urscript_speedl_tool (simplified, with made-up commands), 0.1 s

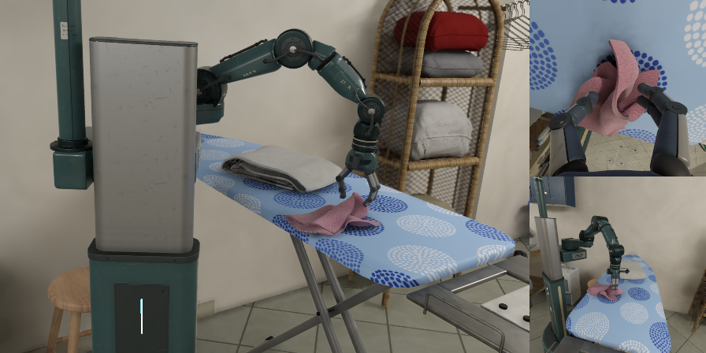R 252 424 1277, -5 100 3, 85 6 -52, 50, tips 0 -33 122, 10 32 123, -10 32 123. Camera 1385, 2 29 96, 100 -6 0

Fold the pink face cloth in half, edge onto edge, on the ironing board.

speedl(in_tool([0.001, -0.003, 0.000, 0.00, 0.00, 0.00]), a=5)
rq_move(135)
set_thumb([0.000, 0.000, 0.000])
set_index([0.000, 0.000, 0.000])
set_middle([0.000, 0.000, 0.000])
